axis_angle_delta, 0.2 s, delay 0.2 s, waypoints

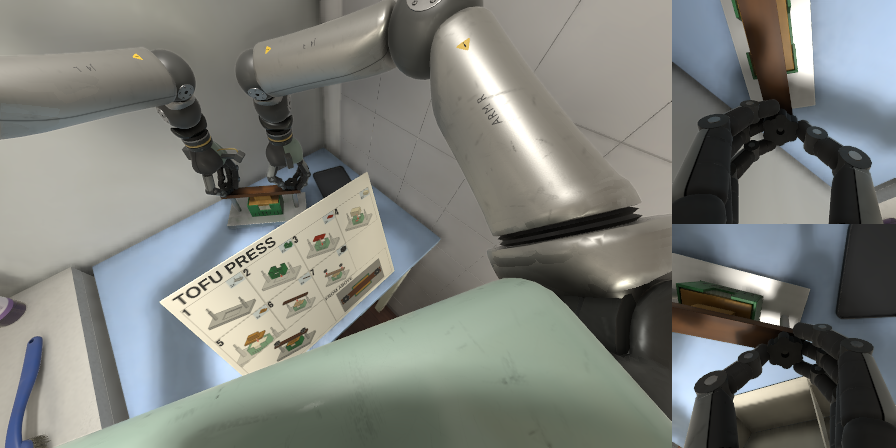R 617 -49 131, 0 -1 -100, 9 -100 0, 29, tips 0 -23 144, 23 18 145, 0 24 147, -23 17 145. L 657 136 131, 0 0 -100, -89 45 0, 27, tips 0 20 143, 23 -14 143, 0 -25 146, -23 -14 143. Base. Camera 124 -21 608, 54 -18 -82, -32 -95 0

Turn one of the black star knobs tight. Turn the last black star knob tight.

right position: 0.0 -0.2 0.0; rotation: 0.00 -0.01 -1.00 49.7; gripper: 1.4; thumb: 0.0 1.0 -0.3; index: 0.0 -0.1 0.0; middle: 0.0 -1.0 -0.2; ring: 0.0 0.0 0.0
left position: 0.1 -0.2 0.1; rotation: 0.00 0.00 -1.00 50.1; gripper: 1.3; thumb: 0.0 -0.9 -0.3; index: 0.0 -0.2 0.1; middle: 0.0 1.1 -0.2; ring: 0.0 -0.1 0.1
base: -0.1 0.0 0.0
